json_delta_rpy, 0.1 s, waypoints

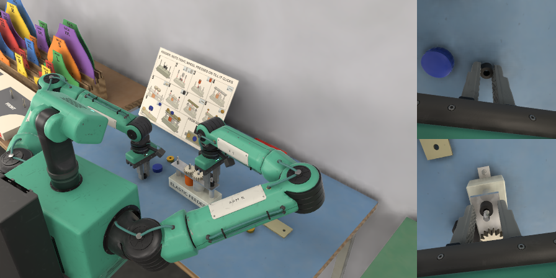R 469 -175 962, 0 -1 -100, -99 17 0, 32. L 450 114 867, 0 0 -100, -99 17 0, 17. Base. Camera -426 -755 1924, 67 44 -59, 55 -83 0

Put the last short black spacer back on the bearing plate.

{"right": {"position": {"x": 0.1, "y": 0.0, "z": -0.1}, "rotation": {"roll": -0.1, "pitch": -0.6, "yaw": 0.4}, "grip": 0.32}, "left": {"position": {"x": 0.0, "y": 0.0, "z": 30.0}, "rotation": {"roll": 0.2, "pitch": -0.1, "yaw": -0.8}, "grip": 0.11}, "base": {"forward": -0.2, "left": 0.1, "turn_left": 0.0}}
